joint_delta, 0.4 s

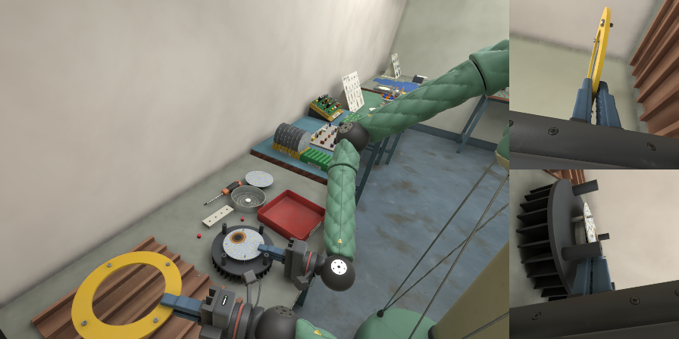R joints 48 15 -97 85 -32 -98 20, 778 33 65, 93 -36 -11, 10 -4 99, 0. L joints 49 45 -79 85 -58 -36 35, 963 273 174, 98 -19 -1, -1 0 -100, 7. Torso joints 886. Base. Camera 841 551 658, -2 -85 -53, -100 -3 9

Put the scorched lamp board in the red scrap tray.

R506508509523511497483499 L498500502500492497505493 B500500500
